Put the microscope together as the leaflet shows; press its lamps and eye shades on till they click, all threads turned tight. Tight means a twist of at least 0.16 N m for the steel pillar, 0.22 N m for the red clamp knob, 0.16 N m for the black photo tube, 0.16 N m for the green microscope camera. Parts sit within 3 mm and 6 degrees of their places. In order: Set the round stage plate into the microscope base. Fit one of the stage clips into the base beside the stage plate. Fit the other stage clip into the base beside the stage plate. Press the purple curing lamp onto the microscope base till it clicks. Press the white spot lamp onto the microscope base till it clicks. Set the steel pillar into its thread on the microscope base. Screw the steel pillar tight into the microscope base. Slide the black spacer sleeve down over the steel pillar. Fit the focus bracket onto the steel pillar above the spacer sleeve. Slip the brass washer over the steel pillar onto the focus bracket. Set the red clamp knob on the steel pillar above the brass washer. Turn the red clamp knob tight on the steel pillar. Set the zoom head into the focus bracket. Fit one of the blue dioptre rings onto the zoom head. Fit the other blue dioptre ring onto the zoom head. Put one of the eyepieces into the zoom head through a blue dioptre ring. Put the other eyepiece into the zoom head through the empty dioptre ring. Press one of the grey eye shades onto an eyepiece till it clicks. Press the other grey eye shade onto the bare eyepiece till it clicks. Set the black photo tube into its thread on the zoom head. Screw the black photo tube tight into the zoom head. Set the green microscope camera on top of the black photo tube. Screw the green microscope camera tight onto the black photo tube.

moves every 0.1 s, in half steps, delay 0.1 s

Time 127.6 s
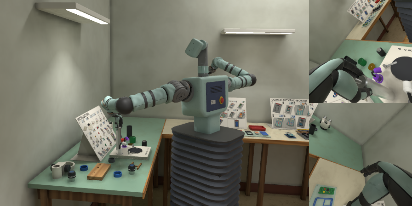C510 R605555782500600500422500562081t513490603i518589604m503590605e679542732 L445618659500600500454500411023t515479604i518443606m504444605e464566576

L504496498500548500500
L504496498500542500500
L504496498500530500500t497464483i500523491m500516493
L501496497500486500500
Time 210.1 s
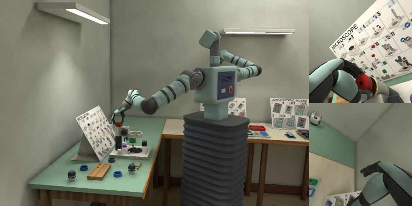C510 R623541810500600500422500562081t513490603i518589604m503590605e699525760 L445610659501600500599499511029t514482604i520440605m504440605e498565590

L501498497502610499500t502462483
L503498497502610499500
L501498497502606499500
L501498497502602499500
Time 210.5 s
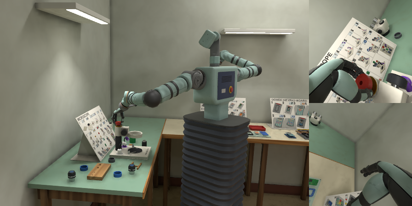C510 R623541810500600501422499562081t513490603i518589604m503590605e699525760 L445610659501600499574498433029t514482604i521440605m504440605e499552582

L498496496502604499500
L499496498502608499500t501463484m501520492
L499496498504610498500
L499496498504608498500
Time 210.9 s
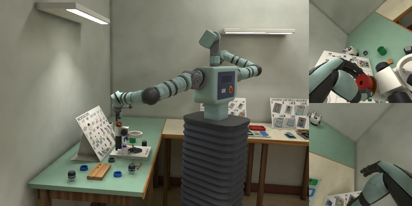C510 R623541810500600500422499562081t513490603i518589604m503590605e699525760 L445610659500600499504499400029t514482604i521440605m505440605e495557589

L502496499502608499500
L502496499500610500500t501472491i497515496m499515495
L502496499500610500500t501492499i499504500m499505499
L502496499500598500500t501500500i500499500m499500500
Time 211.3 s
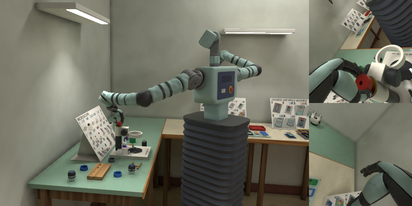C510 R623541810500600501422499562081t513490603i518589604m503590605e699525760 L445610659500600501422501438031t512483604i521440605m506439605e485559608

L500496500498556501500t501501500i500498500m500499500
L500496500498514501500t500501500i500498500m501498500
L502496499498496501500t499501500i500498500m501498500
L501498497500484500500t499506499i500494499m500494499
